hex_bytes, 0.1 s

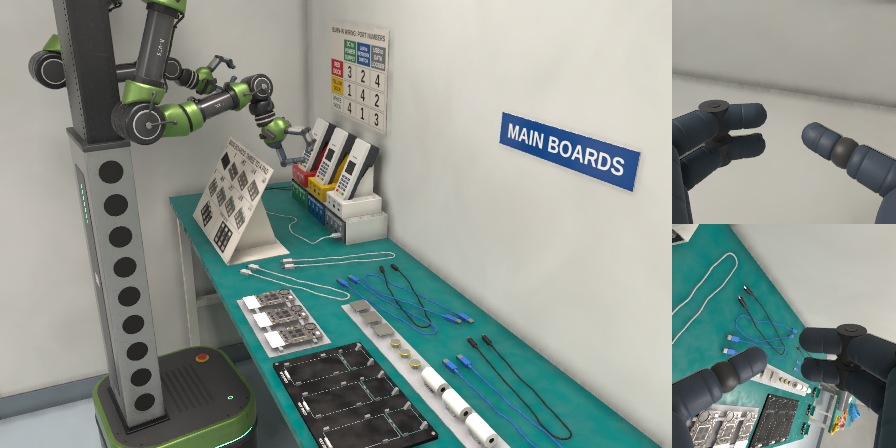R -76 461 1629, 81 54 -24, 52 -84 -17, 21, tips 0 -20 129, 12 18 130, -12 18 130. L -342 294 2093, 82 -19 54, 16 98 10, 23, tips 0 20 130, 12 -20 130, -12 -19 130. Base. Camera 1557, 0 38 93, 100 0 0

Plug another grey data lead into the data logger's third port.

7B47CE8A39287258D6D64800800800800800800800800800801802804800800800D23800800800800800800800800800800800800
